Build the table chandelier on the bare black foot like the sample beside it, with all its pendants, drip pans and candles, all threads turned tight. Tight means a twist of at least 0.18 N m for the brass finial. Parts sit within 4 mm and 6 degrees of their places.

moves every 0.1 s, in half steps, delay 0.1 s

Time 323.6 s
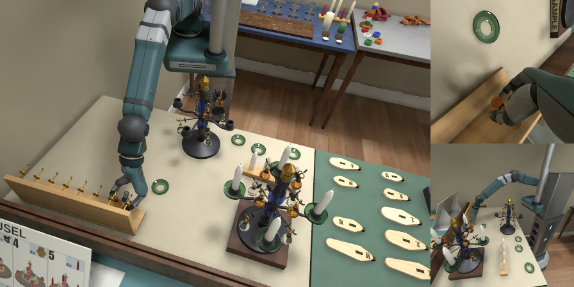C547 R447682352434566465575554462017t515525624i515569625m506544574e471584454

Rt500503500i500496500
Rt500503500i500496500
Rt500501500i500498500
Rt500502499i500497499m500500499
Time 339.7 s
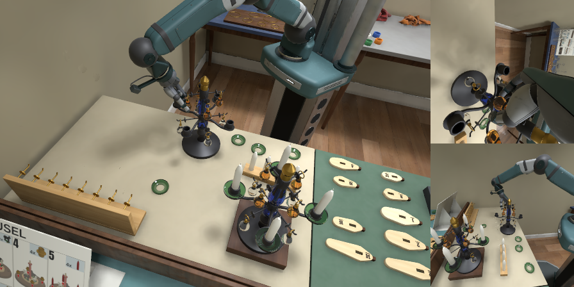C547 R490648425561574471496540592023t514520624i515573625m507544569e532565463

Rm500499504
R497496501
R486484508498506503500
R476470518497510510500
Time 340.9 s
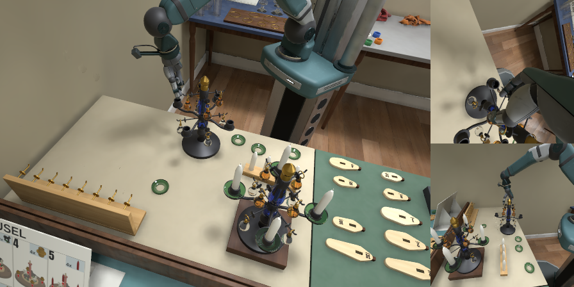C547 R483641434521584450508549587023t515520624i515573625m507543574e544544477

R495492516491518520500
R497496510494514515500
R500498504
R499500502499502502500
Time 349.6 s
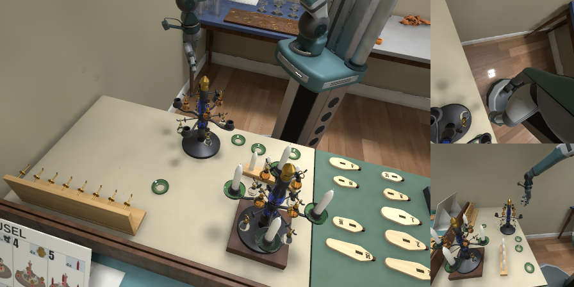C547 R497643482521580443496559581023t515520624i515574625m506544574e566540507

B453502449
B465502462
B480501479
R498502496
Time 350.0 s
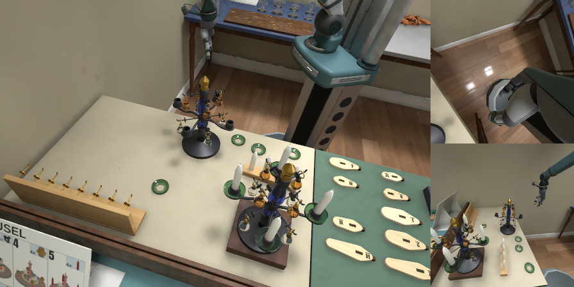C547 R508642503514580441505559581023t515520624i515574625m506544574e579539520

R499502495
hold
hold
hold
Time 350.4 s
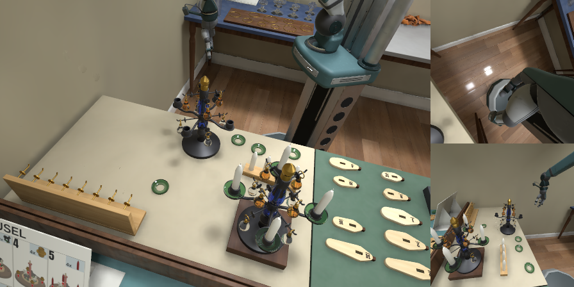C547 R508643502514580441505559581023t515520624i515574625m506544574e579539519

hold
R498500499
hold
hold
R513512485496480507500t500494500i500506500
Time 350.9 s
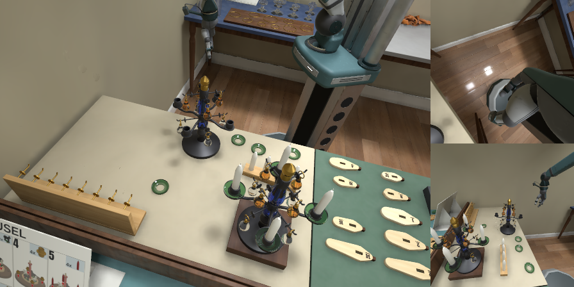C547 R508643502514580441505559581023t515520624i515574625m506544574e579540519

R528526468494460515500t500483500i500517500
R543536453492448521500
R551542448494442527500i500510500
R559548446495440529500
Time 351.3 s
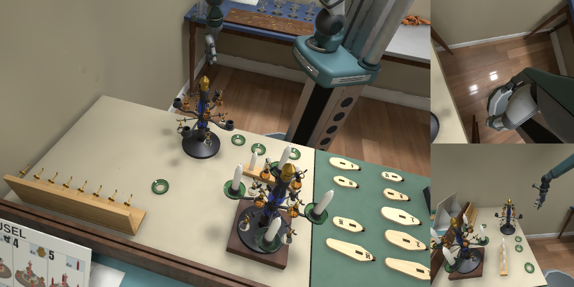C547 R514648494522580444475560576045t515506624i515589626m506544575e585536517

R564550445495442532500
R570554443494444534500
R570554439496444535500
R562554432496444535500
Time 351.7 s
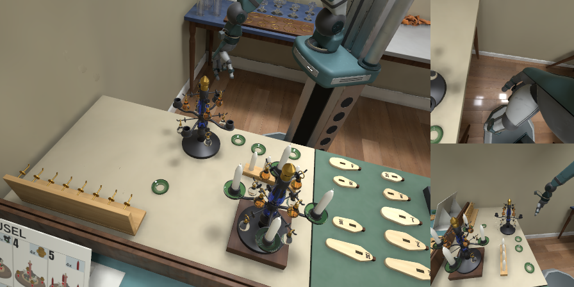C547 R528660483525583451434552554049t515503624i515591626m506544575e591534513

R550552425497444533500
R538550418498442531500
R530548411500442532500
R523546405501442531500
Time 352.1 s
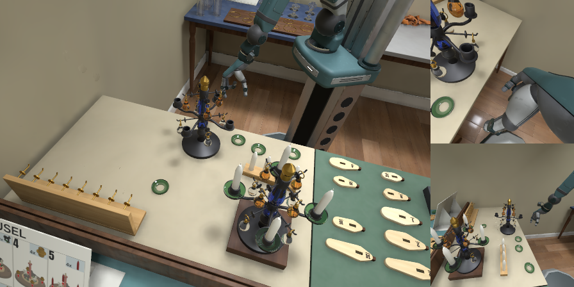C547 R537670468524589461408533519049t515503624i515590626m506544575e588538504

R517546402503442532500
R511544400503444532500
R507542403503448532500
R507534416503456527500
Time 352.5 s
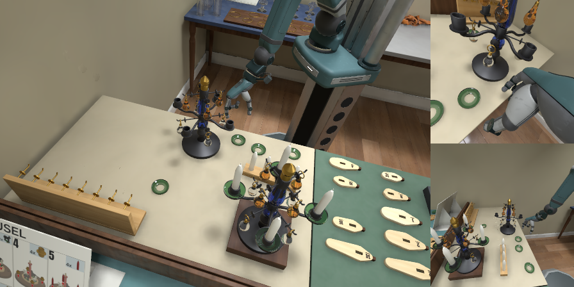C547 R540680449517595472403511480049t515503624i515590626m506544575e583547490

R505526436502468520500
R502514464500484512500
R501506487
hold
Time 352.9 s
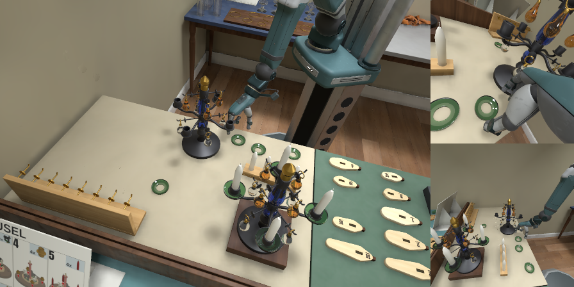C547 R540685439510597477408500461049t515503624i515590626m506544575e581551485

R501500498
hold
hold
R500514496500500500500
R501530491500498500500
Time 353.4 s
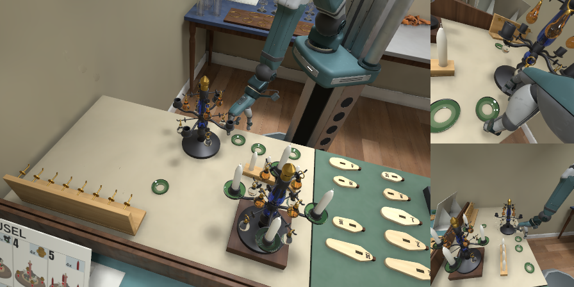C547 R540686438510597476408500461049t515503624i515590626m506544575e581552484

R503542488
R504542489500498500500
R504532493500498500500
R503518495
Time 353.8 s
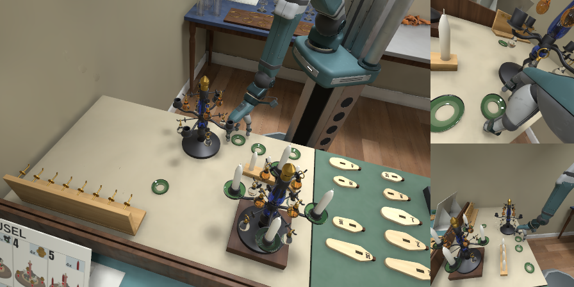C547 R541693436511597476409500460049t515503624i515590626m506544575e578559479

R499508497
hold
hold
Rt500506500i500496500
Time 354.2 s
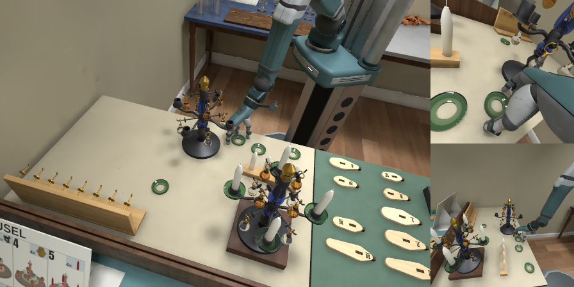C547 R541695436511597476409500459049t515503624i515590626m506544575e577559479

hold
Ri500496500
Rt500505500i500496500
Rt500505500i500496500
Rt500505500i500496500
Rt500505500i500496500
Rt500505500i500496500
Rt500505500i500495500
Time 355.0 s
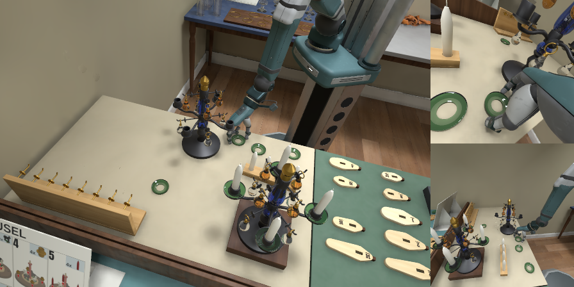C547 R541695436511597476409500459037t516510624i515581626m506544575e577559479

Rt499500500i500495500
Ri500495500
Rt500505500m500500499
Rt500512500i501491499m500500497
Rt500517499i501487498
Rm500500497
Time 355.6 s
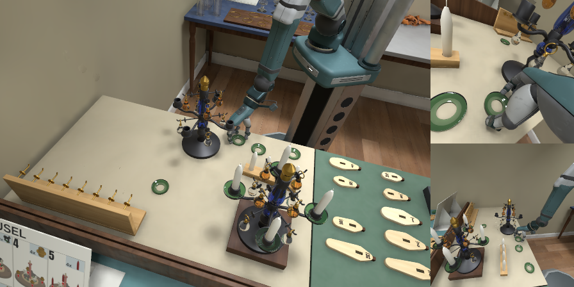C547 R541694436511597476409500459034t516512625i515578625m506544572e577559479

R500502500t500517498i501485498m500500497
Rm500500497
Rm500500497
Rm500500497
R499500502
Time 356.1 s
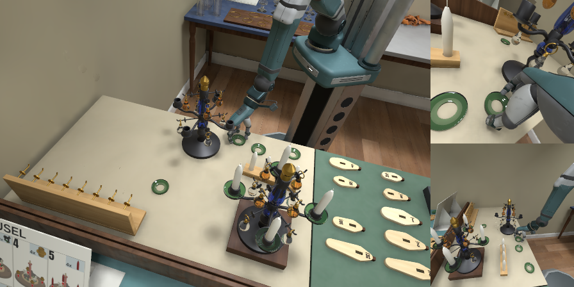C547 R541694436511597477409500459034t515512625i515578625m506544568e577559479

R499486502m500500497
R500468504
R501444519498500503500m500500497
R503428534498500508500
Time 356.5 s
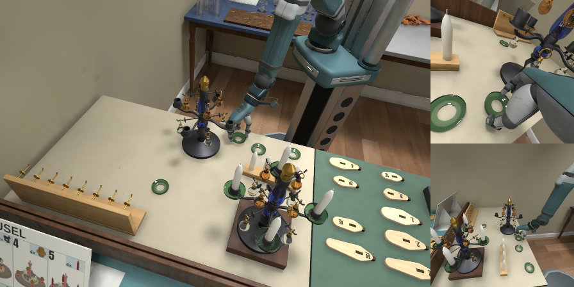C547 R541686438509597476409498460033t515513624i515578625m506544564e580554482

R502414545498502511500
R497406549498502511500m500501499
R489402547501502510500
R480400539502502508500
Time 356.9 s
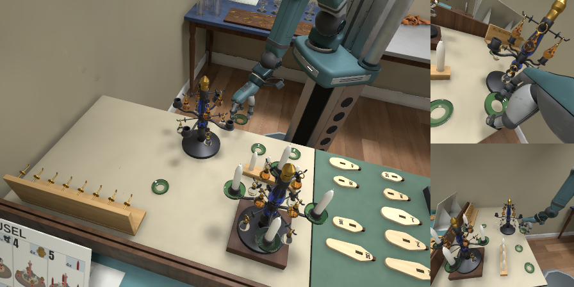C547 R540669447502597475408492461034t515513624i515578625m506545563e590540495

R465400524506500506500
R451404509508500502500
R432416493508502498500
R421430489507506492500
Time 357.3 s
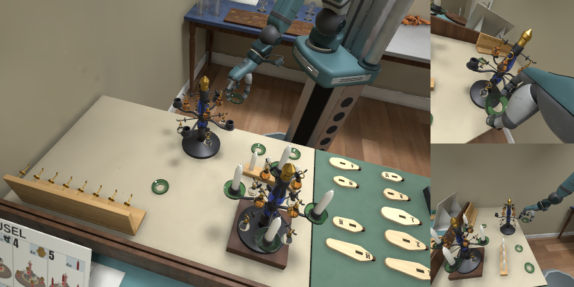C547 R531650449500598480408492461034t515513624i515578625m506545563e600531506

R424466500500516488500
R436500514494526487500
R456520521492526491500
R473522519492520493500
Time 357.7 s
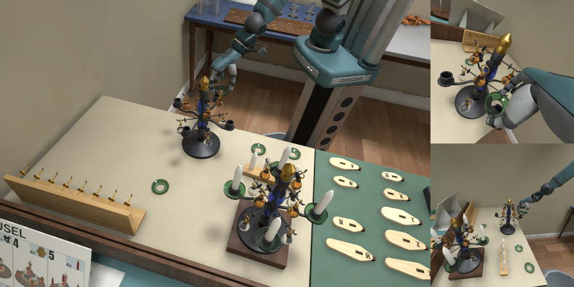C547 R518647451505597477403499475034t515513624i515578625m506545563e595533506

R488514514
R496506507498504499500
hold
hold
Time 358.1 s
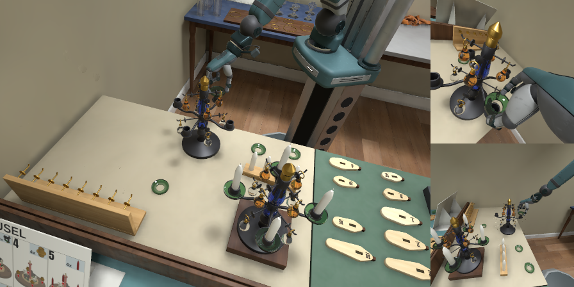C547 R516649452505597475402500480034t515513624i515578625m506545563e593534505

R500500500502498501500
R500502500503496502500
R500502500503496502500
R500502500503496502500
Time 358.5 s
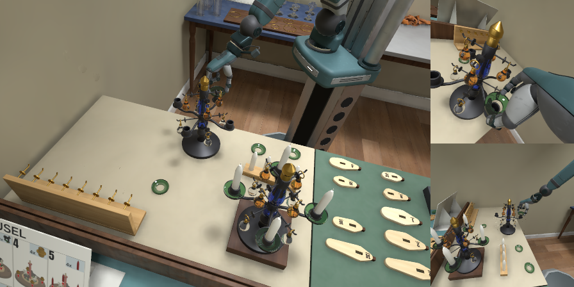C547 R516649452505597476403500478034t515513624i515578625m506545563e593534505

R500502500502496504500
R503504499502496504500
R503510499
R500516500
